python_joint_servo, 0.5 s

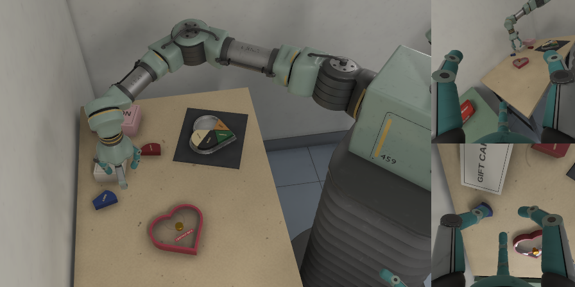R joints 98 83 -110 79 -115 94 37, 387 -625 89, -1 1 -100, -36 93 1, 60, tips 0 -38 147, 33 19 147, -33 19 146. L joints 31 29 -10 115 -96 84 -146, 443 69 285, 6 -100 -7, -99 -7 12, 142, tips 0 82 147, 71 -41 147, -71 -41 147. Torso joints 355. Base. Camera 842 38 1139, -50 -38 -77, -59 81 -1
right.servo_j([1.717, 1.443, -1.919, 1.381, -2.005, 1.649, 0.639])
right.gripper.move(0.060)
right.move_thumb(0.000, -0.038, 0.147)
right.move_index(0.033, 0.019, 0.147)
right.move_middle(-0.033, 0.019, 0.146)
left.servo_j([0.549, 0.509, -0.178, 2.006, -1.677, 1.466, -2.550])
left.gripper.move(0.142)
left.move_thumb(0.000, 0.082, 0.147)
left.move_index(0.071, -0.041, 0.147)
left.move_middle(-0.071, -0.041, 0.147)
torso.move(0.355)
base.move(0.000, 0.000, 0.000)

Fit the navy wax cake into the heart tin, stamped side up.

right.servo_j([1.528, 1.233, -1.890, 1.001, -1.817, 1.494, 0.608])
right.gripper.move(0.059)
left.servo_j([0.548, 0.509, -0.176, 2.011, -1.676, 1.465, -2.548])
